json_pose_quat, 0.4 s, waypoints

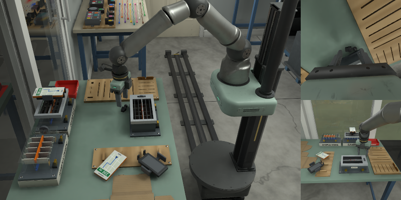R 606 197 904, -2 -5 -100, -41 -91 5, 55. Base. Camera 571 1276 1674, -7 -81 -58, -100 8 1
{"arm": {"position": [0.606, 0.197, 0.904], "rotation": [0.026, 0.977, -0.213, -0.006], "gripper": 0.055}, "base": [0.000, 0.000, 0.000]}

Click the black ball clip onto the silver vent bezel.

{"arm": {"position": [0.604, 0.195, 0.864], "rotation": [0.022, 0.976, -0.216, -0.001]}}
